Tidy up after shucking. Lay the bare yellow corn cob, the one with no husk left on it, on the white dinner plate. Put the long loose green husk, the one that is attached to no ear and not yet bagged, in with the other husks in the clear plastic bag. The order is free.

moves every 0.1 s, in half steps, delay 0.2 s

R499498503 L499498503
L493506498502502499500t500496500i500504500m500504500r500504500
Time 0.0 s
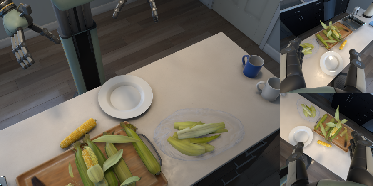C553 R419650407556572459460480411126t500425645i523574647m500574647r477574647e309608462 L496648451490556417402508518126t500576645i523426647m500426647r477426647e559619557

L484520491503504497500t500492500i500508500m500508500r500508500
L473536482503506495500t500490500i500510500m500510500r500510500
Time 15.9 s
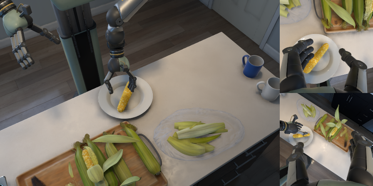C553 R419650407556572459460480411126t500425645i523574647m500574647r477574647e309607462 L478725423507587451408486463071t500545645i523457647m500456647r477457647e526628497

L494480451497468516500
L492482452499470515500
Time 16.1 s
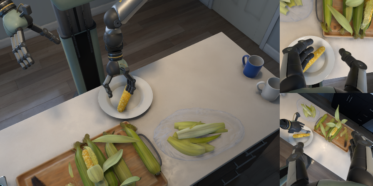C553 R419650407556572459460480411126t500425645i523574647m500574647r477574647e309607462 L477723418508587451414481452071t500545645i523456647m500456647r477457647e524629495

L494482451499470515500
L496484451497468516500
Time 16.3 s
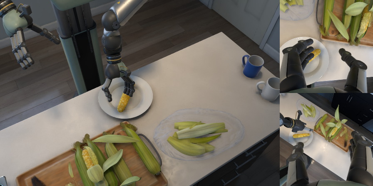C553 R419650407556572459460480411126t500425645i523574647m500574647r477574647e309607462 L476721412508587452422476442071t500545645i523456647m500456647r477457647e521630493

L494486449497468516500
L496492451497468516500
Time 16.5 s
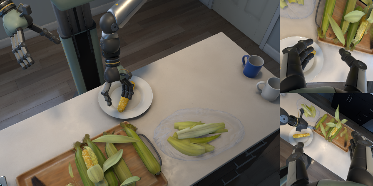C553 R419650407556572459460480411126t500425645i523574647m500574647r477574647e309607462 L476719405509587452434469432071t500545645i523456647m500456647r477457647e518631491

L496498451497470516500
L498506450497470516500
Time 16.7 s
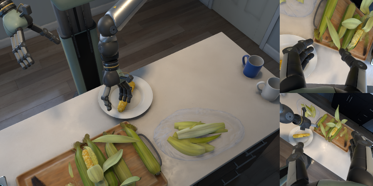C553 R419650407556572459460480411126t500425645i523574647m500574647r477574647e309607462 L475719400509588453442466426071t500545645i523456647m500456647r477457647e514633489

L499516452499468515500
L502524457499468515500
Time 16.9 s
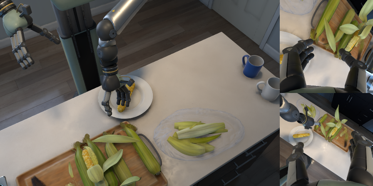C553 R419650407556572459460480411126t500425645i523574647m500574647r477574647e309607462 L475720395509588453453463420071t500545645i523456647m500456647r477457647e510636486

L503530465497470516500
L503530478496472514500
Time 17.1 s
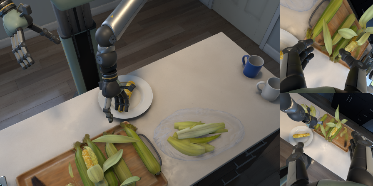C553 R419650407556572459460480411126t500425645i523574647m500574647r477574647e309607462 L475722389510589455465460415071t500545645i523456647m500456647r477457647e504640484

L504528486498476511500
L504520492499480509500
